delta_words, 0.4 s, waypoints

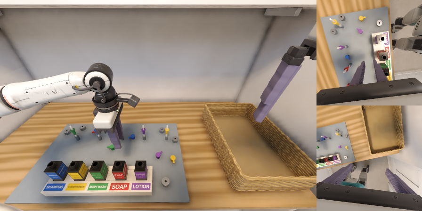R 277 170 169, 0 100 0, 94 0 -34, 128. L -150 392 291, 0 100 -1, 0 -1 -100, 32. Base. Head 20 37. Camera 563, 0 60 80, 100 0 0

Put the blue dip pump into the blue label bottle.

R right 0 L left 116 down 7 away 92 tipaway 0 B500500500
